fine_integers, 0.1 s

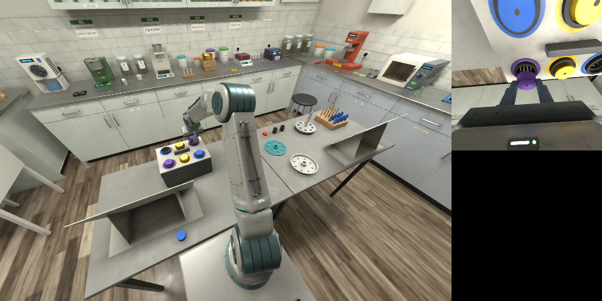R 715 -1 1037, 45 0 -89, 1 100 1, 40. Base. Camera -3 116 1623, 64 -30 -71, -42 -91 0
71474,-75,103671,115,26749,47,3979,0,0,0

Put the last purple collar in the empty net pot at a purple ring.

71440,-159,103159,116,26750,48,3383,0,-2,-4
